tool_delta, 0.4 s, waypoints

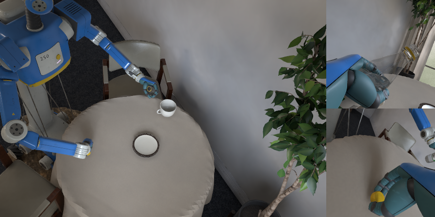R -216 1652 954, 0 100 1, 23 -1 97, 23, tips 15 27 124, 22 63 125, 5 66 125. L 133 1539 1306, 17 41 -90, -97 23 -8, 2, tips 16 -37 120, 22 -58 121, 4 -49 113. Base. Camera 2402, 10 78 62, 99 -13 0

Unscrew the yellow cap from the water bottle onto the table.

R500500513500499501485t502518495i499490497m500492497 L453429486531483503498t506467483i498517494m501502499 B500500500
